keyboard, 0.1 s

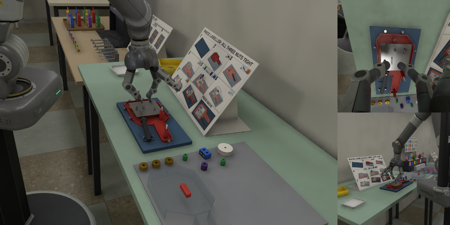R -47 496 956, 10 99 4, 91 -11 39, 19, tips 0 -22 176, 30 123 158, 0 20 178, -30 123 159. Base. Camera 1450, 5 51 86, 100 -9 0

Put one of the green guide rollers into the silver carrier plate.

> d7 r5 s11 e2 z3
